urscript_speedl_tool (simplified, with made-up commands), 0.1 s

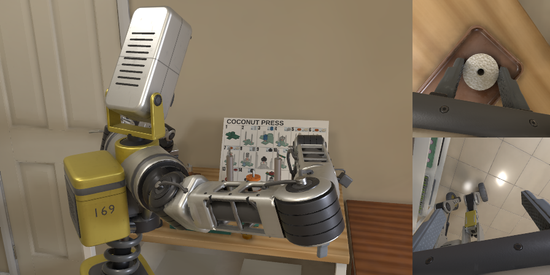R 205 505 837, 0 100 0, 37 0 -93, 110. L -215 697 1763, -15 93 35, 92 0 39, 48. Base. Camera 720, -1 30 95, 100 3 0

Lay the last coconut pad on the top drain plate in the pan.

right: speedl(in_tool([0.000, 0.000, 0.000, 0.00, 0.00, 0.00]), a=5)
right: rq_move(0)
left: speedl(in_tool([0.032, -0.001, -0.072, 0.00, 0.00, 0.00]), a=5)
left: rq_move(149)
set_base([0.000, 0.000, 0.00])
